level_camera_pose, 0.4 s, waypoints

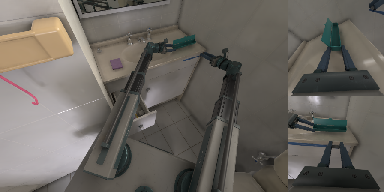R 440 501 736, -37 21 91, 92 -1 38, 25. L 237 521 851, 82 29 50, 38 38 -84, 34. Camera 1344, 0 81 58, 100 0 0
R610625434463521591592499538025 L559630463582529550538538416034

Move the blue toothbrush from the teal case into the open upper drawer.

R601640413471545585594500533000 L559631463586530541540511409000
